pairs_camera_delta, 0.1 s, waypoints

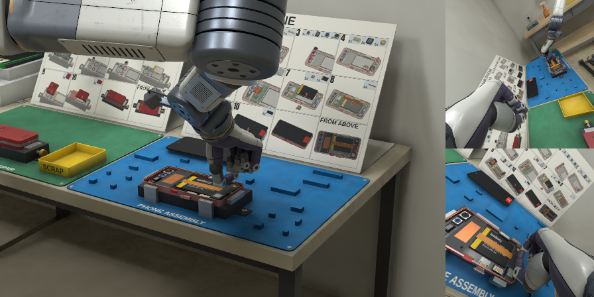R 10 66 1275, 2 93 36, 54 -31 78, 0, tips 17 40 106, 19 51 108, 7 44 65, -10 42 58, -22 41 52. L -338 -266 1526, 19 95 25, -93 9 35, 0, tips 14 -39 123, 21 -48 125, 4 -49 124, -12 -51 122, -28 -53 110. Base. Camera 561, -1 -93 -36

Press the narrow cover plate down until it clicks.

R: position x=+0 y=-1 z=+0 rotation rx=-0.2 ry=+0.6 rz=+0.3 thumb thumb_x=+0 thumb_y=+4 thumb_z=-2 index index_x=+1 index_y=-4 index_z=-2 middle middle_x=+0 middle_y=-1 middle_z=+1 ring ring_x=+0 ring_y=+0 ring_z=+1 little little_x=+1 little_y=+0 little_z=+1 | L: position x=+1 y=+0 z=+0 thumb thumb_x=+0 thumb_y=-3 thumb_z=-1 index index_x=+1 index_y=-2 index_z=+0 middle middle_x=+0 middle_y=+0 middle_z=+0 ring ring_x=+0 ring_y=+0 ring_z=+0 little little_x=+0 little_y=+0 little_z=+0 | base forward=+0 left=+0 turn_left=+0.0
